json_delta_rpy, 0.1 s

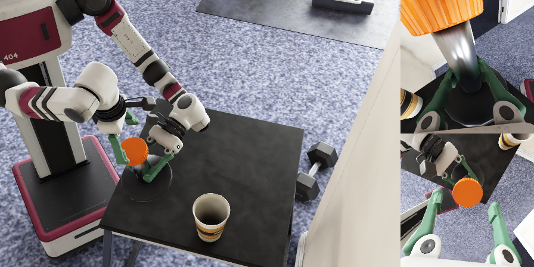R 519 109 1011, 0 21 -98, 79 -60 -12, 95. L 522 134 872, 34 -87 -36, -94 -34 -7, 39. Camera 1188 -102 1857, -55 34 -77, 50 87 2

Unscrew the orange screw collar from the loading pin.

{"right": {"position": {"x": -0.3, "y": 0.7, "z": -5.9}, "grip": 0.88}, "left": {"grip": 0.00}}
